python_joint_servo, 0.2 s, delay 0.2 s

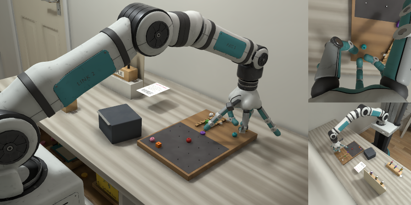R joints 10 58 56 0 66 -50, 758 -121 60, 0 0 -100, 77 64 0, 21, tips 0 -19 132, 112 -37 129, 11 15 132, -11 15 132, -111 -36 131. Torso joints 615. Base. Camera -111 -565 622, 64 62 -46, 71 -70 3
arm.servo_j([0.172, 1.004, 0.977, -0.001, 1.155, -0.868])
arm.gripper.move(0.021)
arm.move_thumb(0.000, -0.019, 0.132)
arm.move_index(0.112, -0.037, 0.129)
arm.move_middle(0.011, 0.015, 0.132)
arm.move_ring(-0.011, 0.015, 0.132)
arm.move_little(-0.111, -0.036, 0.131)
torso.move(0.615)
base.move(0.000, 0.000, 0.000)

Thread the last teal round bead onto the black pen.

arm.servo_j([0.164, 1.011, 0.990, 0.000, 1.137, -0.860])
arm.move_index(0.112, -0.036, 0.130)
arm.move_middle(0.012, 0.016, 0.132)
arm.move_little(-0.113, -0.037, 0.129)
